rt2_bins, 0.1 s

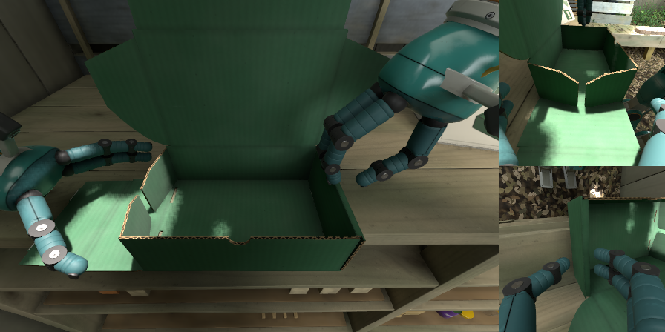R 367 -121 875, 0 34 -94, 0 94 34, 30, tips 0 -24 145, 12 23 146, -12 23 146. L 367 167 830, 0 -94 -34, -100 0 0, 126, tips 0 93 134, 12 -91 135, -12 -92 135. Base. Head 0 42. Camera 191 0 1042, 74 0 -67, 0 -100 0

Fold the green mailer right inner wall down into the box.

0 128 127 122 128 128 128 193 128 128 128 128 128 128 128 128 128 128 128 128 128 128 128 0 128 128 128 128 128 128 128 128 128 128 128 128 128 128
